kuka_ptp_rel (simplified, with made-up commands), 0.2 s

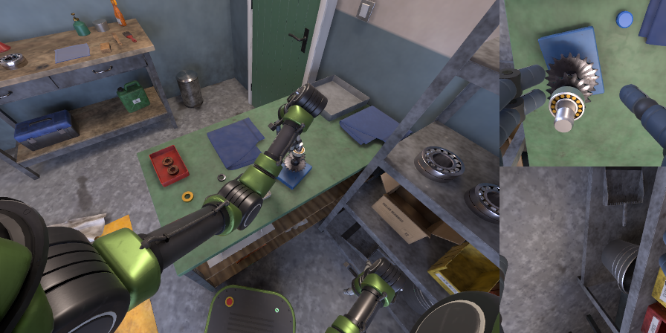R joints 41 -20 105 0 -100 0, 288 -399 722, 32 -27 -91, 68 -60 42, 126, tips 0 -75 146, 12 74 147, -12 74 147. L joints -30 45 75 -36 -100 -125, 663 -44 1060, -1 -2 -100, 79 61 -2, 63, tips 0 41 146, 12 -39 146, -12 -39 146. Torso joints 646. Base. Camera 106 9 1642, 58 9 -81, 15 -99 0

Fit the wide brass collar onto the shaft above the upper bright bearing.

R: PTP_REL {A1 0.06, A2 0.05, A3 -0.07, A4 0.00, A5 0.00, A6 -0.06}
L: PTP_REL {A1 2.81, A2 -6.16, A3 8.84, A4 0.63, A5 -1.01, A6 -2.83}
L: GRIP(62.2)
